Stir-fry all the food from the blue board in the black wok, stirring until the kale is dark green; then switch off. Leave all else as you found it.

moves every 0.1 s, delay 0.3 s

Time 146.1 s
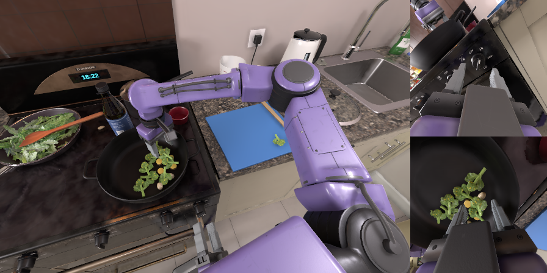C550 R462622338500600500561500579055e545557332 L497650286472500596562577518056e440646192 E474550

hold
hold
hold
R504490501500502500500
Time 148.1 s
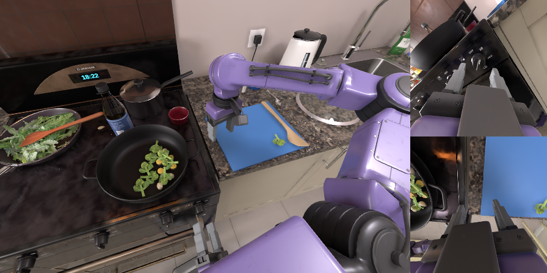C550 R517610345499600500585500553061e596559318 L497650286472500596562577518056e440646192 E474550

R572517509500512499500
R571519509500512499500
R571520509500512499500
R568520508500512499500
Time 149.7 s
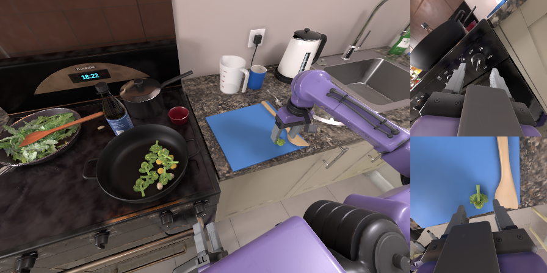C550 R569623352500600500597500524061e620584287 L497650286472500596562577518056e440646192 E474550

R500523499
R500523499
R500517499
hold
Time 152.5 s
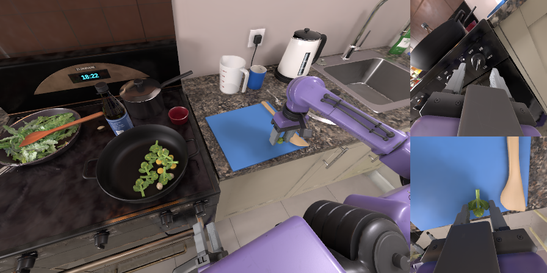C550 R564624350500600500597500525044e619583288 L497650286472500596562577518056e440646192 E474550

R435468473
R432474472
R430479471499499500500
R429484471
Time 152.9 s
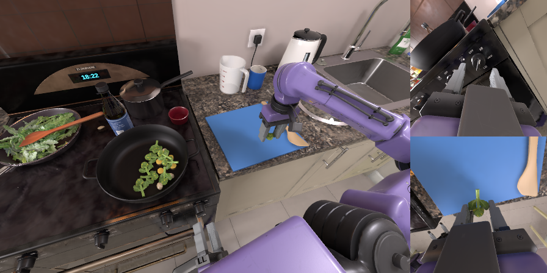C550 R548612343500600501597499526044e615576297 L497650286472500596562577518056e440646192 E474550

R429488471499498501500
R428492470
R427495470e447462537
R427498470500499501500e440466536
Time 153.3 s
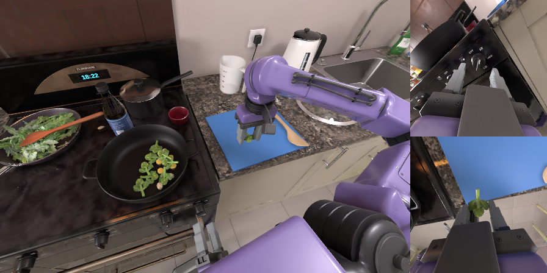C550 R527607335501600500596499527044e606564310 L497650286472500596562577518056e440646192 E474550

R426501471e435470533
R426504471500499501500e431474529
R426506471500499501500e427478525
R427509470e425482520
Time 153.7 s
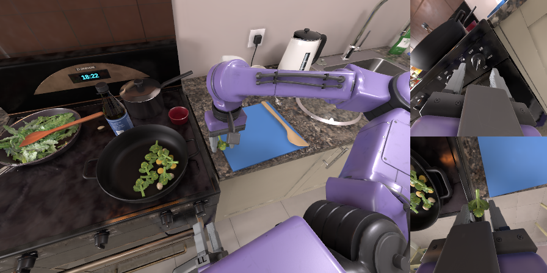C550 R506606326501600500596499528044e589553321 L497650286472500596562577518056e440646192 E474550

R427512471500499501500e423489516
R428516471
R429520472500499501500
R435524474e429504502
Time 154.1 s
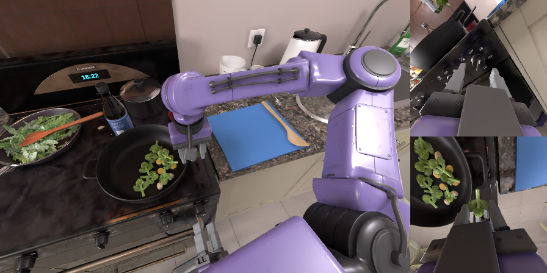C550 R484608318501600500596499529044e567547328 L497650286472500596562577518056e440646192 E474550

R442527478500499502500e438510500
R455527483500499502500e452514500
R468525488500499502511
R481518493
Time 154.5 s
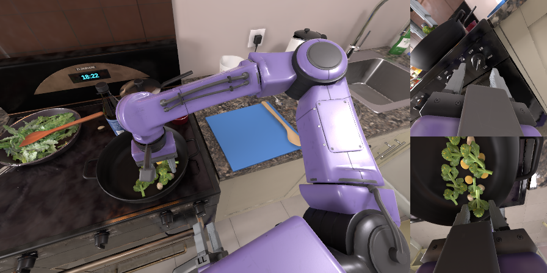C550 R465614310502600500596499530044e545546329 L497650286472500596562577518056e440646192 E474550

hold
R496505500
hold
hold
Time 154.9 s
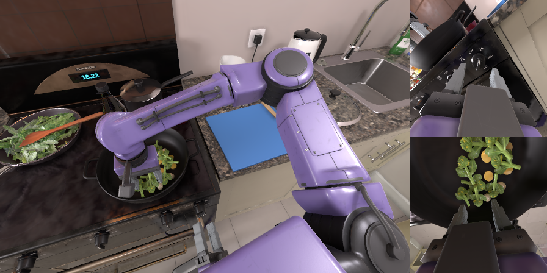C550 R457620306500600500595500530055e536549329 L497650286472500596562577518056e440646192 E474550

hold
hold
R505491503
R511482507
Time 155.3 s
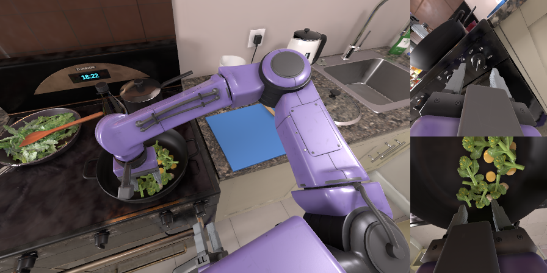C550 R456621306500600500595500530055e536550329 L497650286472500596562577518056e440646192 E474550

R524474515500499500500e529490501
R536472523500499500497e543492502
R549475531e557497503
R558480537e565501501
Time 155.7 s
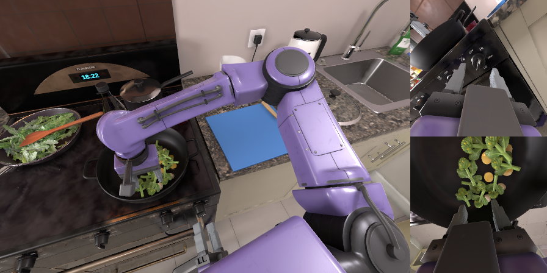C550 R459617308500600500595500530055e540548329 L497650286472500596562577518056e440646192 E474550

R564486540500499499497e570506498
R566491541e571511495
R567495542500499499497e570515491
R568498542500499499500e568519487
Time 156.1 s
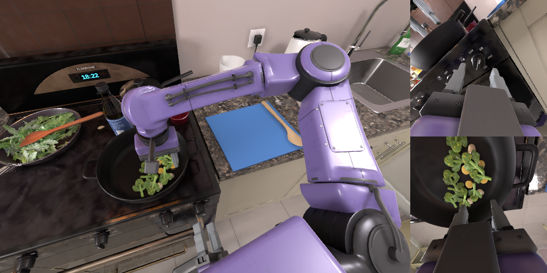C550 R474610318499600500595501531049e557547329 L497650286472500596562577518056e440646192 E474550

R568501543500499499497e565522483
R569502543e562524479
R568504543500499499497e558524476
R568505543e553524474
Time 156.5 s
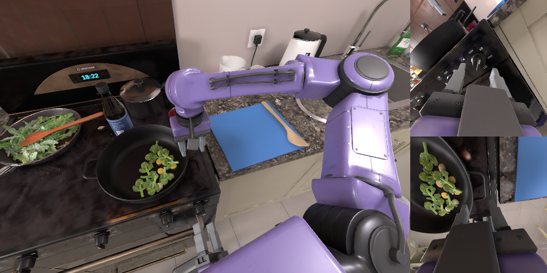C550 R494609331499600500595501532043e578553326 L497650286472500596562577518056e440646192 E474550

R568507543500499499500e546526474
R568508544
R569510544500499499500
R569511543
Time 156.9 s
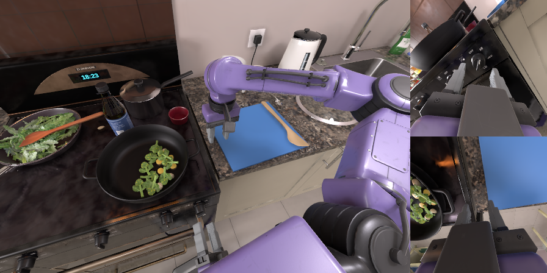C550 R514610343499600500594501533040e594560319 L497650286472500596562577518056e440646192 E474550

R569512543501499499500
R568512543
R568513543
R568514543500499499500
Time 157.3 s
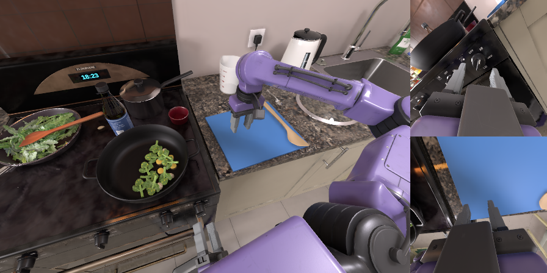C550 R534613356499600500594501534040e605566312 L497650286472500596562577518056e440646192 E474550

R568516543
R567517542
R563517540501499499500
R557516536
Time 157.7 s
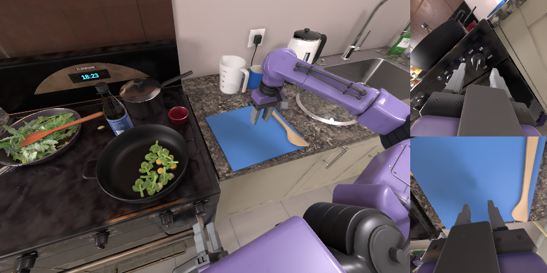C550 R553617369500600500594501535040e609570307 L497650286472500596562577518056e440646192 E474550

R547514529
R536512523
R523508515
hold
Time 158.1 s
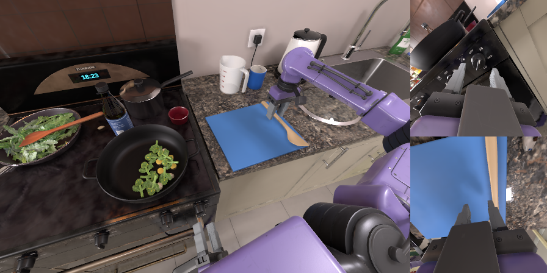C550 R571622380500600500593500536040e610571306 L497650286472500596562577518056e440646192 E474550

hold
R501501501500500500500
R500500500
hold
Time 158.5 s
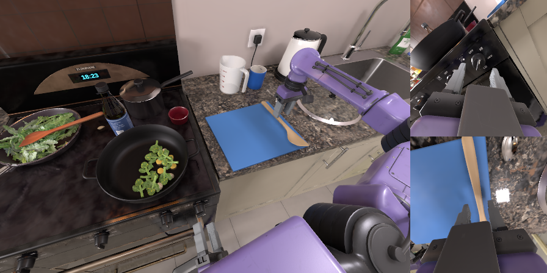C550 R577624384500600500593500536040e610571306 L497650286472500596562577518056e440646192 E474550

R500501500
R500509500
R500518500
R501524500
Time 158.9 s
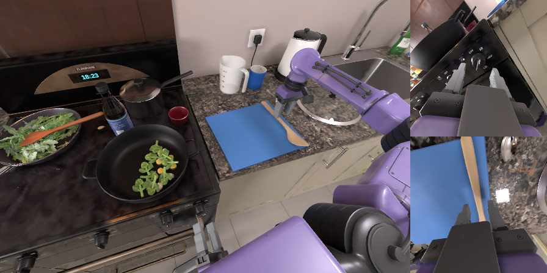C550 R577624384500600500593500536040e610571306 L497650286472500596562577518056e440646192 E474550

R501523500
R500516500
hold
hold
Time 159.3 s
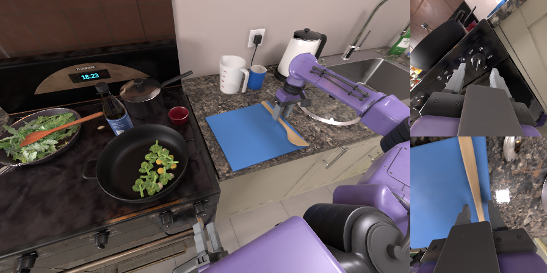C550 R577629384500600500593500536040e609572306 L497650286472500596562577518056e440646192 E474550

hold
hold
R500500500500500500460
hold
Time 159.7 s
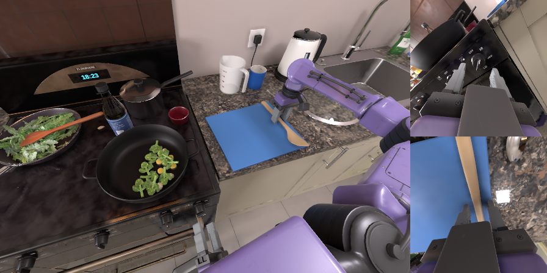C550 R577632384500600500593500536040e610572307 L497650286472500596562577518056e440646192 E474550

hold
hold
hold
hold
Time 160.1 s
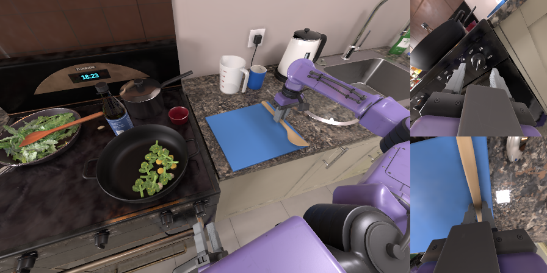C550 R577632384500600500593500536016e610572306 L497650286472500596562577518056e440646192 E474550

R497490500
R494479499
R483466498
R472459495
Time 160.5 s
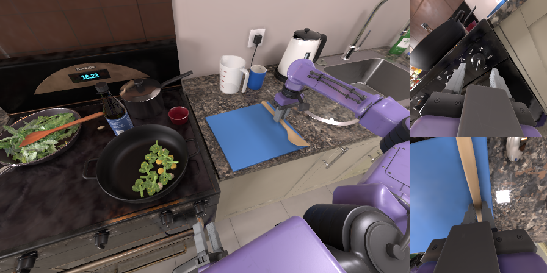C550 R577631384500600500593500536016e609572306 L497650286472500596562577518056e440646192 E474550

R457455492503496502500
R446454489505492504500
R438455486508488507500
R434457483509485508500e497496504
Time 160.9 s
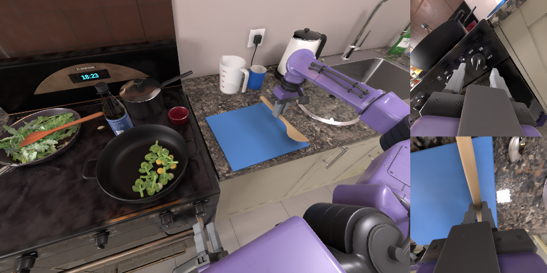C550 R570621383500600500593500536016e608570308 L497650286472500596562577518056e440646192 E474550

R432460480510484509500e496495504
R430462478511483509500
R429464477511483509500
R429465475511483510500
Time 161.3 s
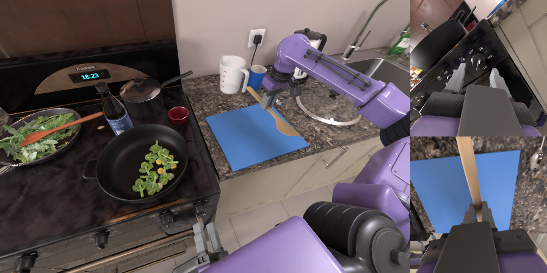C550 R552608379492599509587502549016e607568309 L497650286472500596562577518056e440646192 E474550

R429467473511482510500
R429468472512482510500
R429470470512482510500
R428471469512482510500e485490513
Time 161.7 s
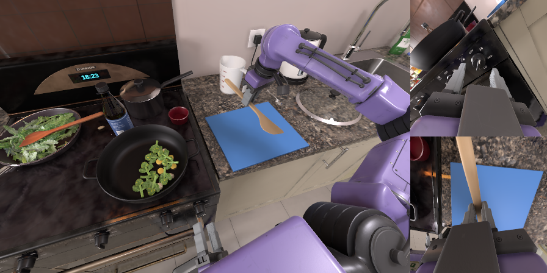C550 R530598371481597518577504563016e605565311 L497650286472500596562577518056e440646192 E474550

R428472467512481511500e482489514
R428473465513480511500
R429475463513480511500
R429477462514480511500
